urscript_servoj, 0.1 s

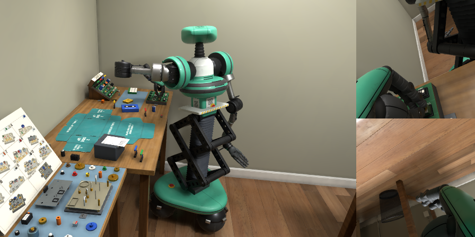R joints -23 8 0 50 0 -80 40, -200 -287 452, -95 32 -1, -20 -63 -75, 96, tips 15 -12 123, 21 106 124, 4 106 125, -13 107 122, -28 104 102. L joints 101 50 -102 114 124 -63 -72, 357 66 863, -4 -2 -100, 55 83 -4, 0, tips 15 -41 124, 24 -51 125, 6 -51 125, -10 -40 66, -21 -39 59. Torso joints 207. Base. Camera -1123 1292 1546, 66 -64 -41, -67 -74 7
servoj([-0.3959, 0.1412, -0.0042, 0.8789, -0.0008, -1.3971, 0.7055]) # right
rq_move(0) # right
set_thumb([0.015, -0.012, 0.123]) # right
set_index([0.021, 0.106, 0.124]) # right
set_middle([0.004, 0.106, 0.125]) # right
set_ring([-0.013, 0.107, 0.122]) # right
set_little([-0.028, 0.104, 0.102]) # right
servoj([1.7578, 0.8691, -1.7889, 1.9893, 2.1587, -1.1027, -1.2508]) # left
rq_move(255) # left
set_thumb([0.015, -0.041, 0.124]) # left
set_index([0.024, -0.051, 0.125]) # left
set_middle([0.006, -0.051, 0.125]) # left
set_ring([-0.010, -0.040, 0.066]) # left
set_little([-0.021, -0.039, 0.059]) # left
set_torso([0.207])
set_base([0.000, 0.000, 0.0000])

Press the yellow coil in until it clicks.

servoj([-0.3965, 0.1412, -0.0041, 0.8799, -0.0008, -1.3975, 0.7057]) # right
servoj([1.7686, 0.8149, -1.7869, 1.9615, 2.1623, -1.1822, -1.3677]) # left
rq_move(254) # left
set_thumb([0.016, -0.047, 0.122]) # left
set_index([0.023, -0.047, 0.125]) # left
set_middle([0.006, -0.047, 0.124]) # left
set_ring([-0.010, -0.040, 0.063]) # left
set_little([-0.020, -0.039, 0.056]) # left
set_base([0.000, 0.000, -0.0006])
